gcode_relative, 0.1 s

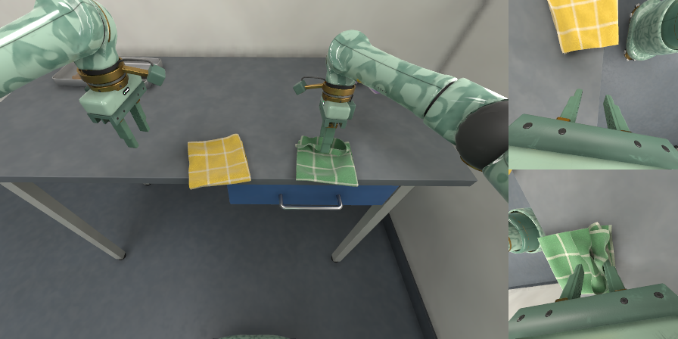R 580 -182 894, -24 3 -97, 96 -12 -25, 36. L 520 248 984, 0 0 -100, -98 19 0, 40. Base. Head 0 52. Camera 159 0 1323, 61 0 -79, 0 -100 0

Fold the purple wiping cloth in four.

T1 G91 G1 X8.6 Y-0.8 Z0.5 A-0.2 B-2.4 C0.0 S38.7
